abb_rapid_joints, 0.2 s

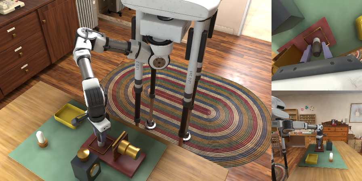R joints 66 109 -90 108 -72 85 69, 701 -81 90, -1 0 -100, -45 -89 1, 35. Torso joints 559. Base. Camera 1250 323 946, -68 -30 -67, -40 92 0
MoveAbsJ [65.6,108.9,-89.5,108.3,-71.7,85.1,68.8], vmax, fine, tool0;
g_MoveTo 35.0;
Set_torso [558.9];
Set_base [0.0,0.0,0.0];

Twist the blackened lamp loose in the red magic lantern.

MoveAbsJ [65.7,109.6,-90.1,108.4,-71.0,84.2,97.5], vmax, fine, tool0;
